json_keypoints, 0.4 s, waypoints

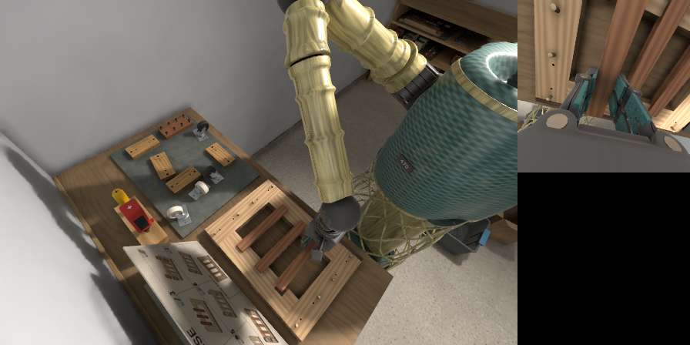R 537 109 951, 0 0 -100, 45 -89 0, 29. Base. Camera 821 259 1652, -25 -52 -81, -94 33 8
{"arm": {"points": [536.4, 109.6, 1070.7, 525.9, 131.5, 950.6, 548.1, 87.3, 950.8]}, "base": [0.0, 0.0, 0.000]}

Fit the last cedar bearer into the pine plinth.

{"arm": {"points": [531.3, 122.4, 1053.4, 527.6, 131.2, 933.4, 536.0, 113.1, 933.5]}}
